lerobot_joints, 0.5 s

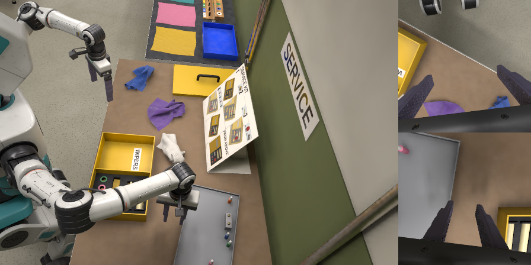R joints -14 119 0 86 -63 81 -47, 381 -558 92, -7 -4 -100, -69 72 2, 45. L joints 117 20 -93 88 -65 97 -110, 437 55 184, 0 0 -100, 0 100 0, 128. Torso joints 238. Base. Camera 61 -891 1131, 47 44 -77, 78 -61 13
{"right_j1.pos": -13.8, "right_j2.pos": 119.1, "right_j3.pos": -0.5, "right_j4.pos": 86.4, "right_j5.pos": -62.8, "right_j6.pos": 81.5, "right_j7.pos": -46.7, "right_grip.pos": 35, "left_j1.pos": 117.2, "left_j2.pos": 19.7, "left_j3.pos": -93.1, "left_j4.pos": 88.4, "left_j5.pos": -64.6, "left_j6.pos": 96.7, "left_j7.pos": -110.4, "left_grip.pos": 100, "t1.pos": 238.4, "forward.pos": 0.0, "left.pos": 0.0, "turn_left.pos": 0.0}

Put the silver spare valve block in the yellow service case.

{"right_j1.pos": -41.8, "right_j2.pos": 122.1, "right_j3.pos": 14.9, "right_j4.pos": 52.4, "right_j5.pos": -53.0, "right_j6.pos": 82.4, "right_j7.pos": -71.9, "right_grip.pos": 35, "left_j1.pos": 117.2, "left_j2.pos": 19.7, "left_j3.pos": -93.1, "left_j4.pos": 88.4, "left_j5.pos": -64.5, "left_j6.pos": 96.8, "left_j7.pos": -110.4, "left_grip.pos": 100, "t1.pos": 238.4, "forward.pos": 0.0, "left.pos": 0.0, "turn_left.pos": 0.0}
